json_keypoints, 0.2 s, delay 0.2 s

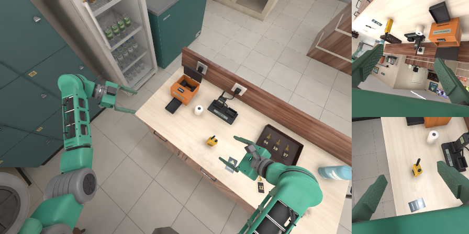R 457 -98 294, 16 62 -77, 98 0 20, 104. L 368 396 299, 50 -64 -58, 76 65 -5, 104. Base. Camera 245 35 879, 30 23 -93, 61 -79 0
{"right": {"points": [437.8, -172.7, 386.0, 396.4, -98.0, 281.4, 517.8, -98.1, 306.7]}, "left": {"points": [307.1, 472.1, 369.1, 414.6, 436.2, 295.6, 320.6, 355.5, 302.3]}, "base": [0.0, 0.0, 0.000]}

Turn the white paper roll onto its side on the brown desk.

{"right": {"points": [437.8, -172.7, 386.1, 396.4, -98.0, 281.5, 517.8, -98.1, 306.9]}, "left": {"points": [307.0, 472.2, 369.1, 414.5, 436.2, 295.6, 320.6, 355.6, 302.3]}, "base": [-1.4, 1.7, -0.053]}
